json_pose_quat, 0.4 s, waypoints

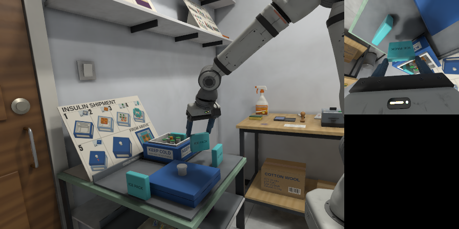R 507 -168 131, 28 -33 -90, 77 64 1, 75. Camera 331 578 333, 35 -92 -17, -94 -34 -7
{"arm": {"position": [0.507, -0.168, 0.131], "rotation": [0.204, 0.415, 0.882, -0.091], "gripper": 0.075}}

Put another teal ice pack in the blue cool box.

{"arm": {"position": [0.572, -0.190, 0.183], "rotation": [0.217, 0.268, 0.937, -0.061], "gripper": 0.066}}
